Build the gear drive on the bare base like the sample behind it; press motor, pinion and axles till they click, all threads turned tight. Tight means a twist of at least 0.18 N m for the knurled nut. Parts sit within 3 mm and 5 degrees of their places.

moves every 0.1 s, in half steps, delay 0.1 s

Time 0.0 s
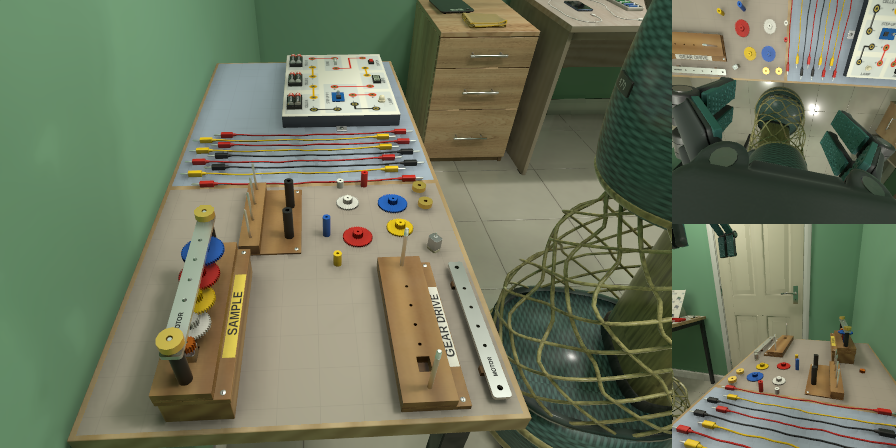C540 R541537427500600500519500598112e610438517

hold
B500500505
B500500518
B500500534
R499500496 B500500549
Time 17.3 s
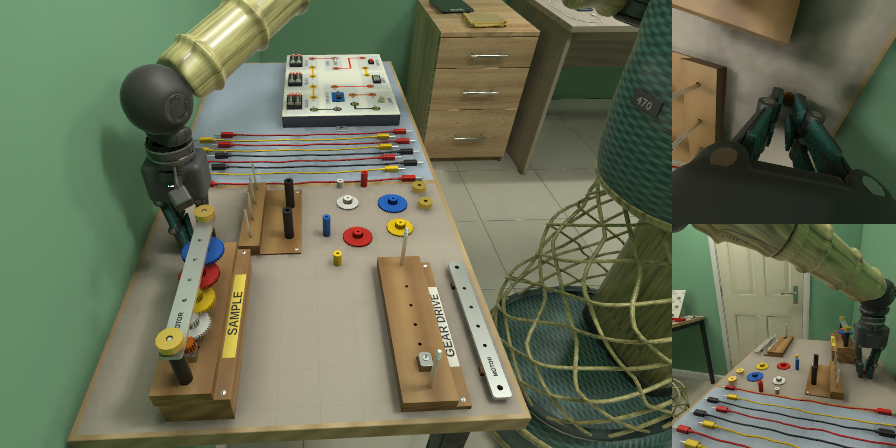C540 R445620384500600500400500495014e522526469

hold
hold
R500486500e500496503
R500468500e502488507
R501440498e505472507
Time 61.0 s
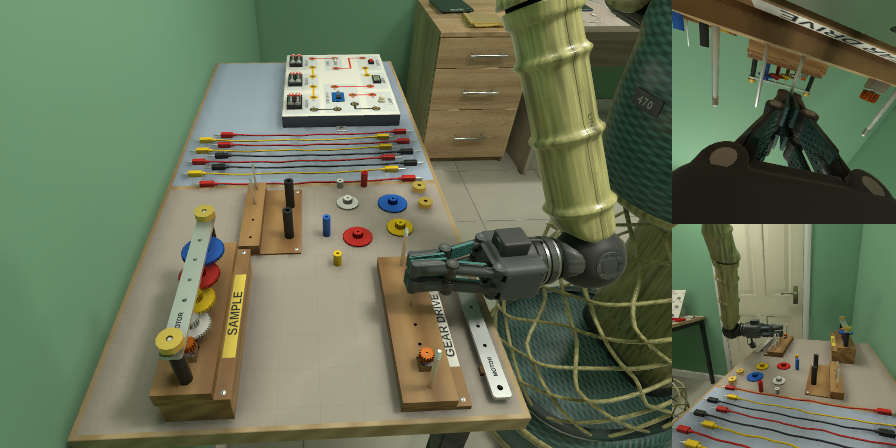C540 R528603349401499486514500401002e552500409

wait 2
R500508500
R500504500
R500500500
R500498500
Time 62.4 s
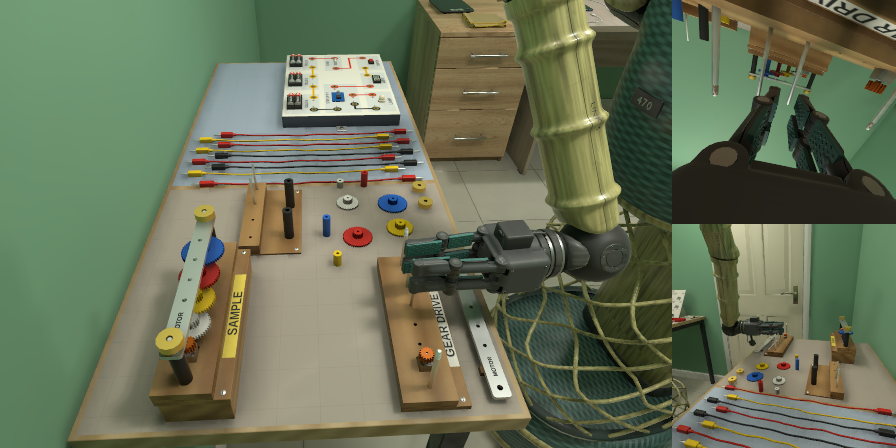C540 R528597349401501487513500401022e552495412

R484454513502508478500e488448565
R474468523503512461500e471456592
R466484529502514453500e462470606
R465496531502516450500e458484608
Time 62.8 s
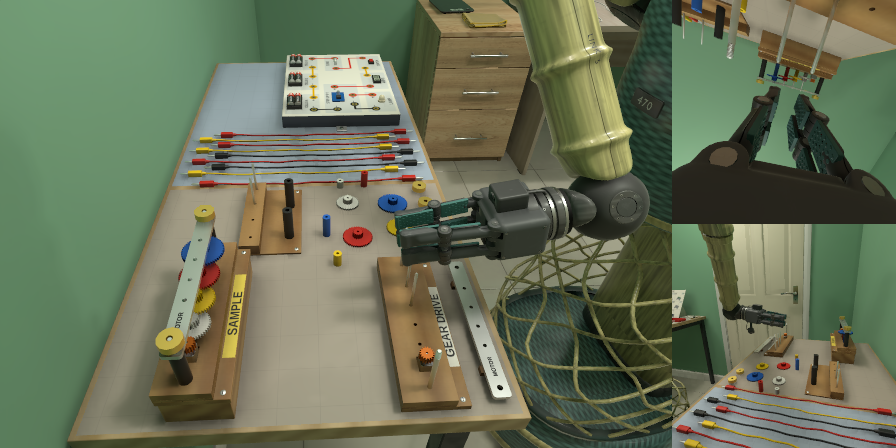C540 R522590353403525495505500400022e547486430

R466500529501516449500e459498604
R465498531499516448500e461504605
R461500535496520448500e462516601
R456502539495528449500e464526592
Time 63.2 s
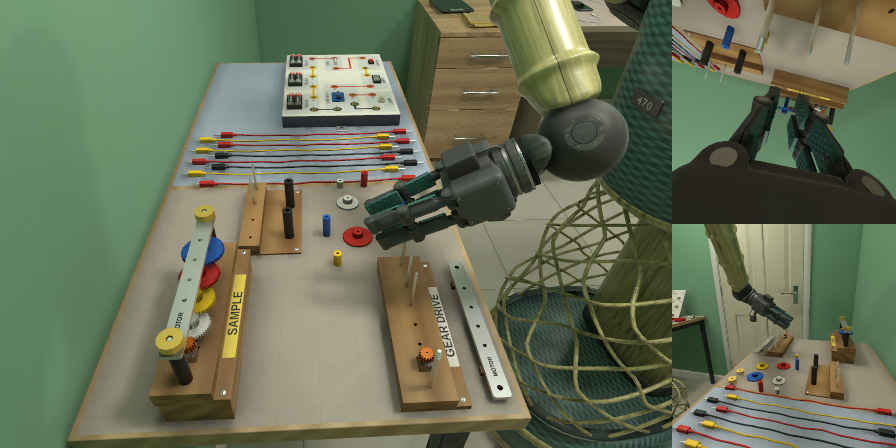C540 R515590360421561507491500400022e538487453

R448504545493538455500e468534574
R441504550489548463500e471538561
R437506555488554467500e473540553
R437506555486554470500e475540552
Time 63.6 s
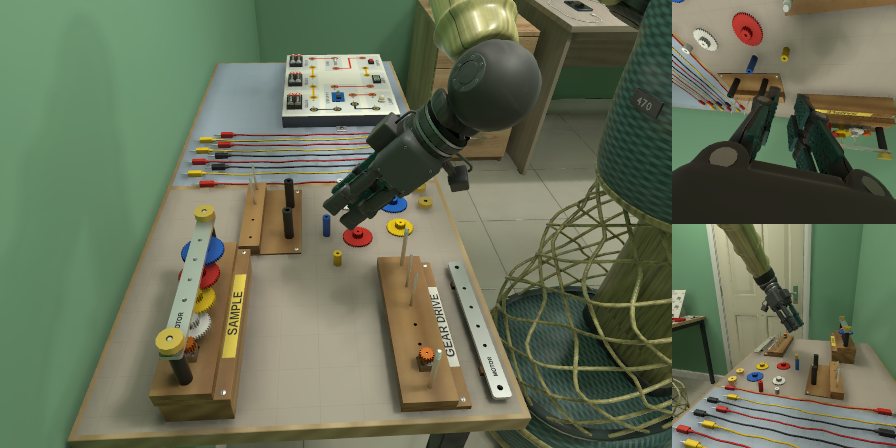C540 R502591371449582524457500410022e532495467

R437508555485554475500e477542553
R436506553481556476500e479544558
R436506553478556479500e482544560
R439506553477554481500e485542563
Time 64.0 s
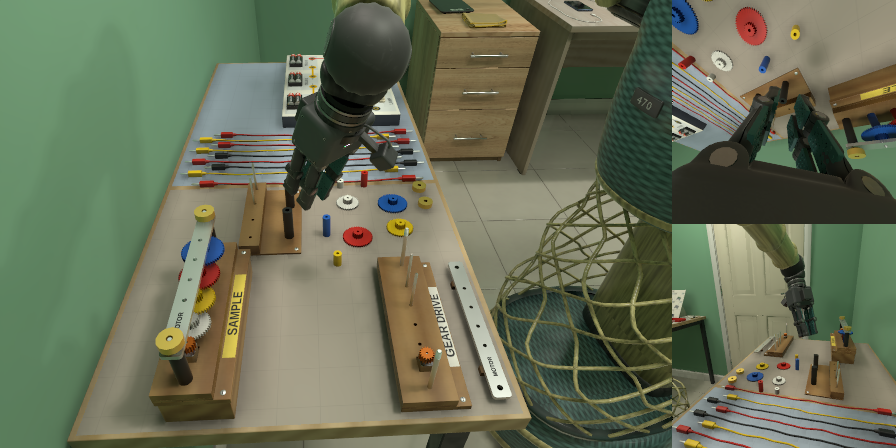C540 R488593383477593527423500436022e527505480

R437506552474554484500e488540565
R435506551473556486500e491540568
R438506550470554489500e496534569
R444506547472548493500e498532566
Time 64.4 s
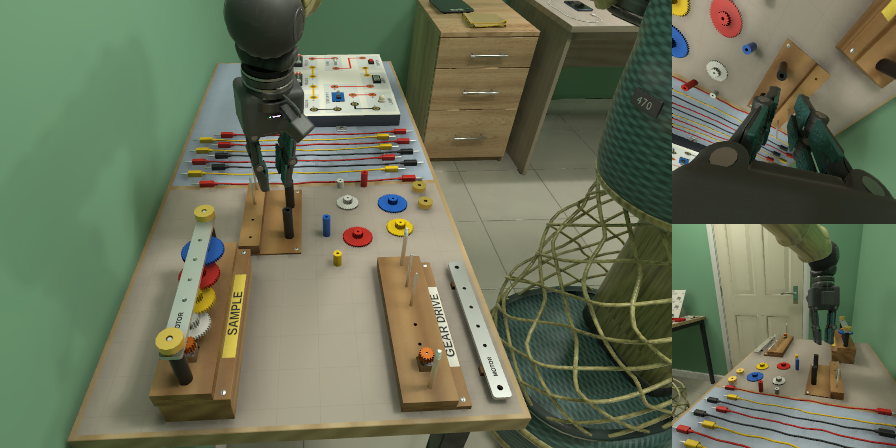C540 R474594394497599512404500473022e525513495

R455506536480538496500e501528555
R470512524486528499500
R483516512492514501500
R495516503497504500500
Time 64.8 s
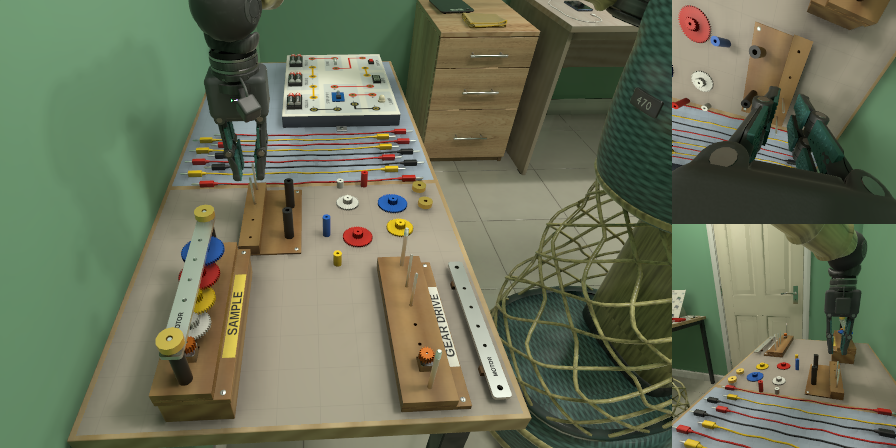C540 R467597400500600500400500495022e525518503

R501512498
R501508498
hold
hold
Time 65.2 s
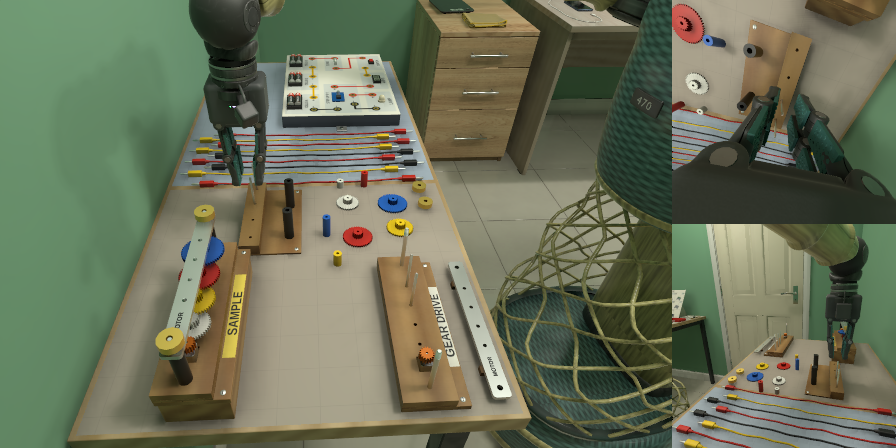C540 R467599400500600500400500495022e525519503

hold
R501512498
R500526500
R498542499e494524498
R498548499e494528501
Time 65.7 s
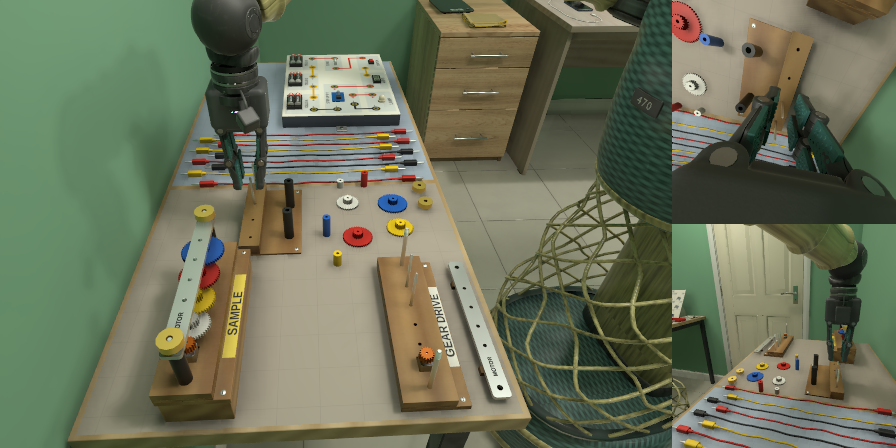C540 R467603400500600500400500495022e524521503

R501540498e496520499
R501524498e498508499
R501510498e500506503
hold
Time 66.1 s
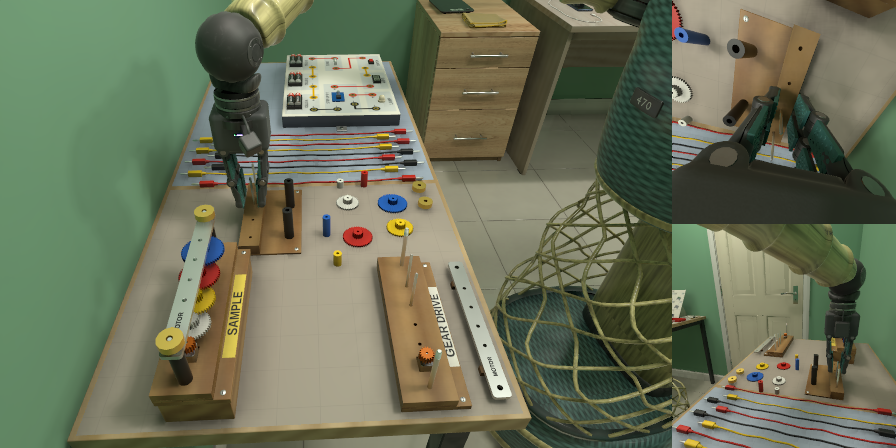C540 R467610400500600500400500495022e523525502

hold
R500500500500500500478
hold
hold
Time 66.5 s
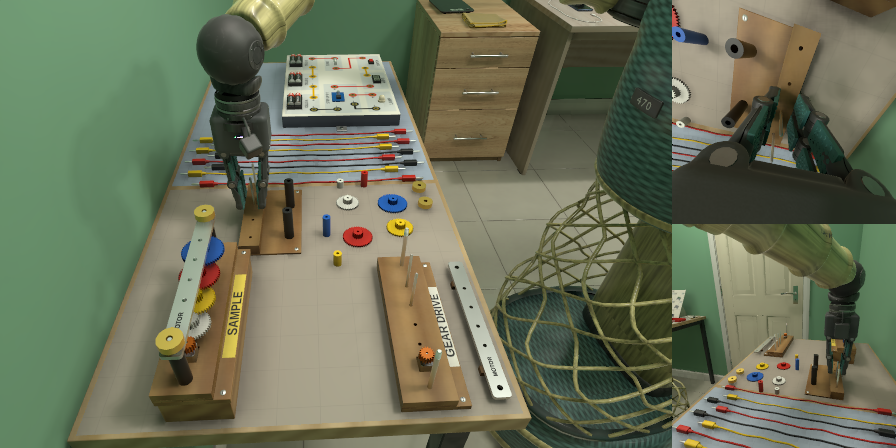C540 R467610400500600500400500495014e523525503

hold
hold
hold
R500484500
R501468498
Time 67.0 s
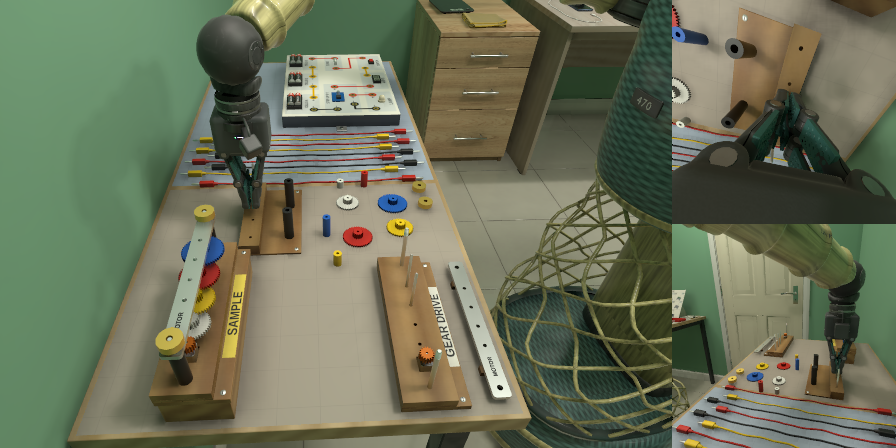C540 R467610400500600500400501495002e524524503

R504450495
R510440490e507472501
R530442470e504472488
R550452448e503470477
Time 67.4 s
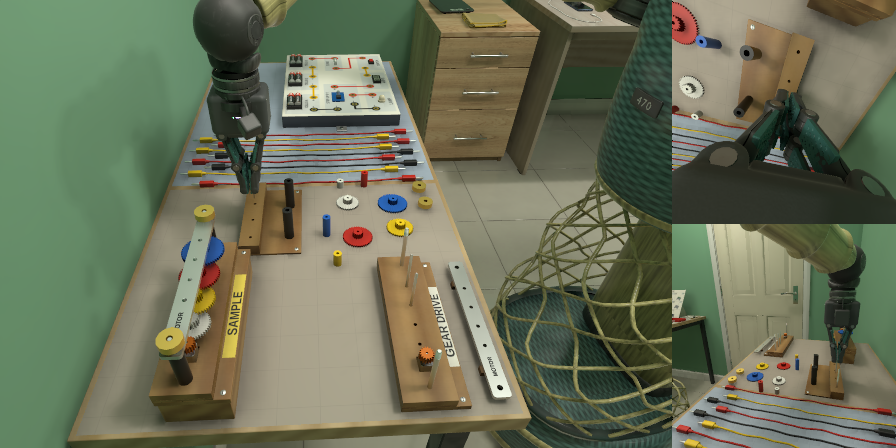C540 R468599398500600500400500495002e525518502

R563466433e501474464
R571478426e500480459
R573488423e500484453
R575494424e499486450
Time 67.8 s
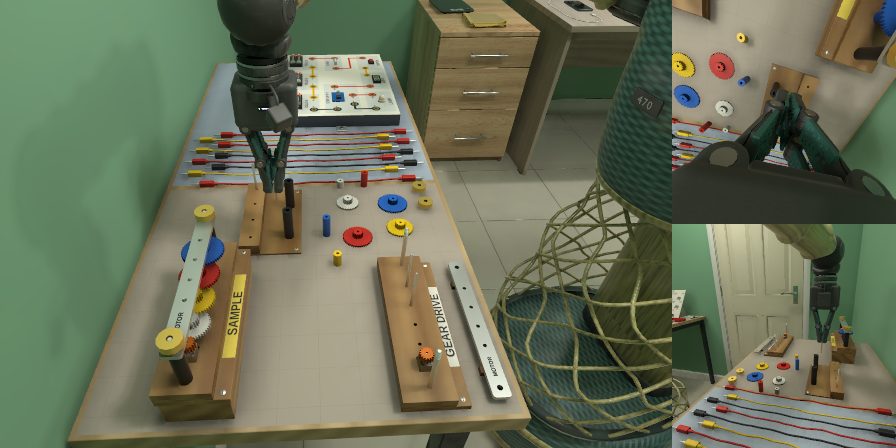C540 R483592383500600500400500495002e525513493

R573498423e500486446
R573500423e500490443
R573502423e501494442
R575506424e501498439
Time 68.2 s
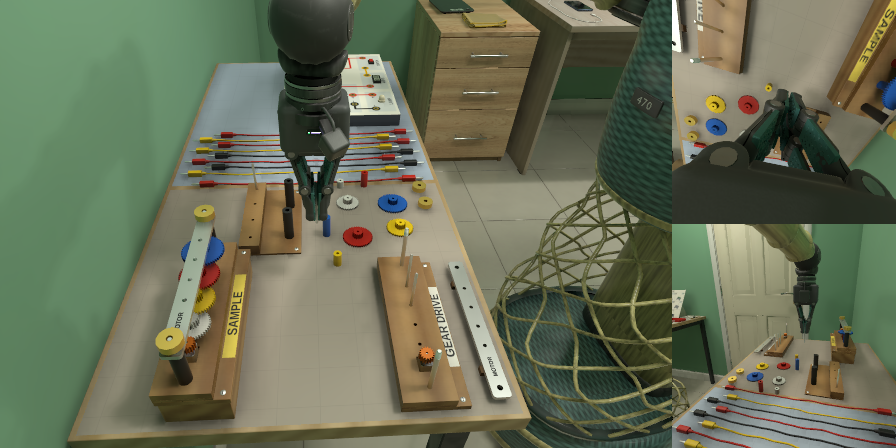C540 R499592366500600501400500495002e525510480

R575508424e503496436
R572510424e506496433
R571514426e506500433
R568516429e508502434
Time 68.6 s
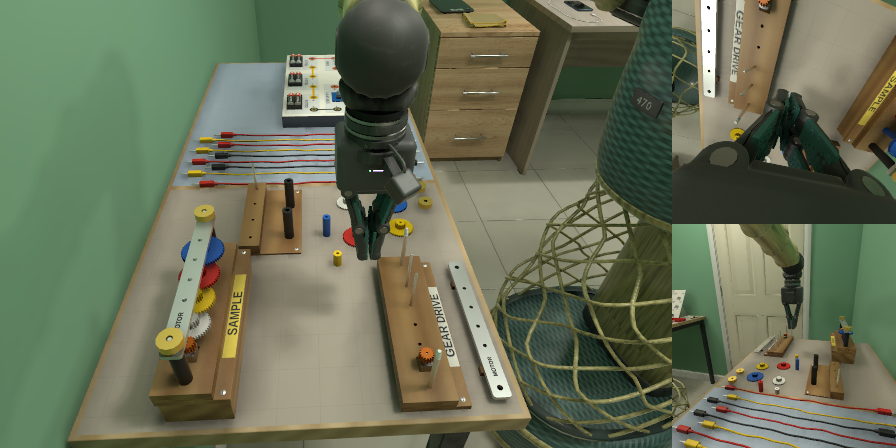C540 R515594350500600501400500495002e526510465

R555518442e507506444
R544520456e505510455
R528518472e503508471
R515516484e500508484
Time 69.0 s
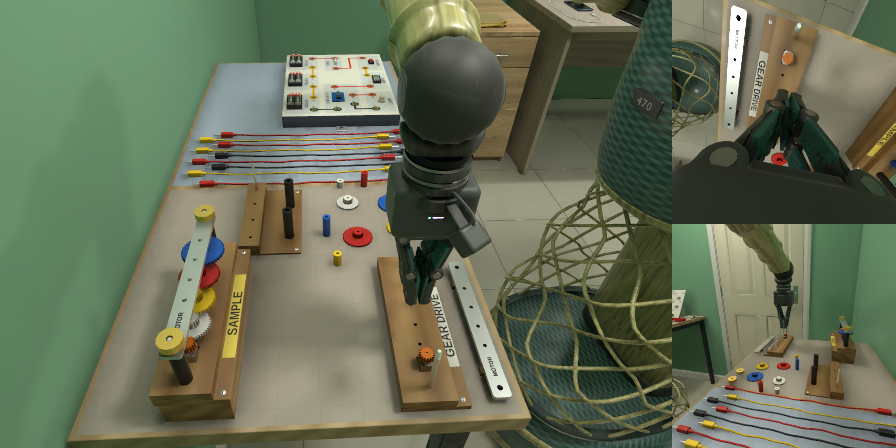C540 R527598338500600501400500495002e528511454

R505512494
R501512498
R500510500
R500508500
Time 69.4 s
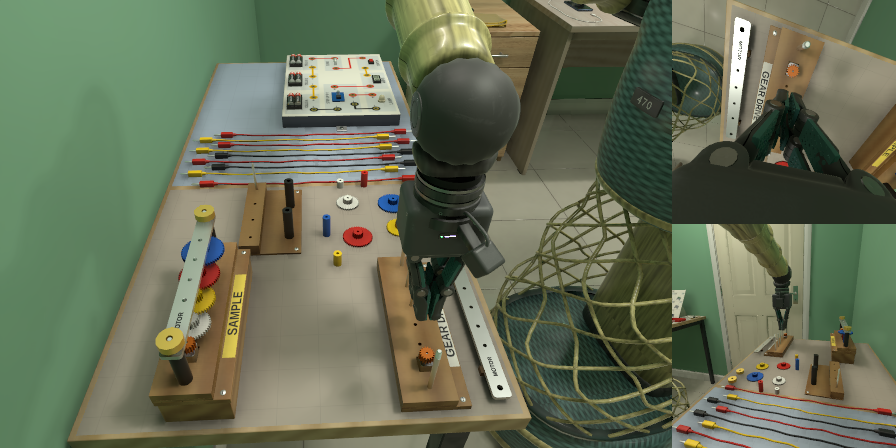C540 R528601337500600500400500495002e527513453

R500504500
R500502500
hold
hold
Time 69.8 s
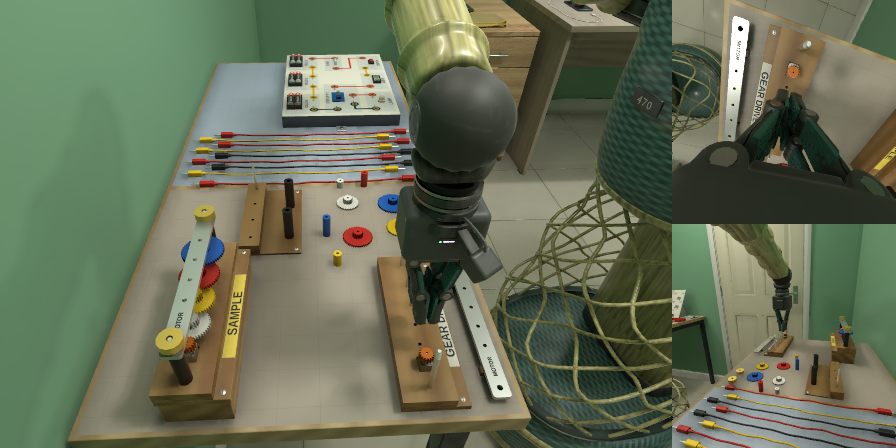C540 R528602337500600500400500495002e527513453

hold
R500506500
R500514500
R500516500
R500512500
R502508501
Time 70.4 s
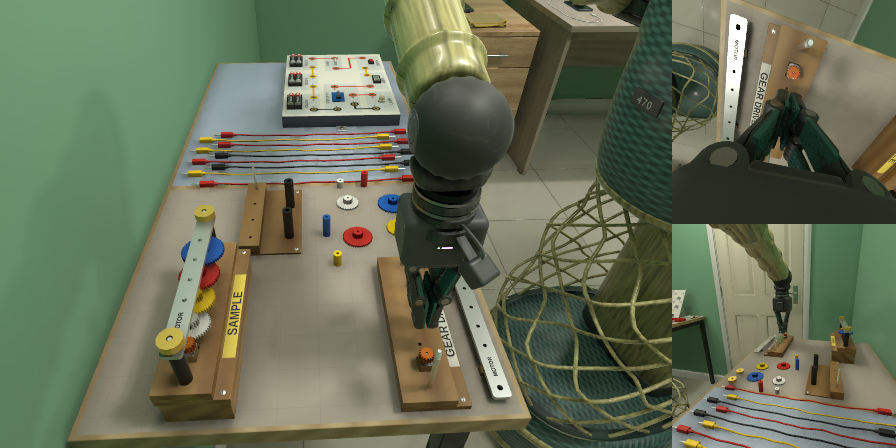C540 R528605337500600500400500495002e527514452

R502506501
R500506500e497508503
R500506500e497510500
hold
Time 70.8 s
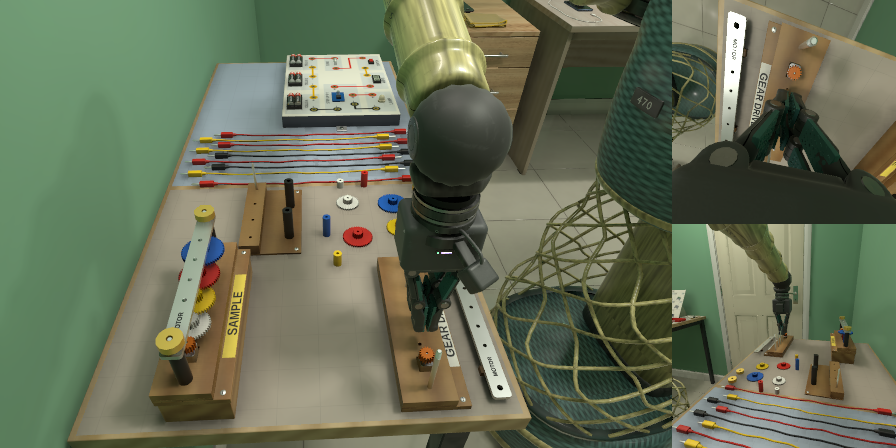C540 R528607337500600500400500495002e527515453

hold
hold
R500506500
R500512500
R500514500
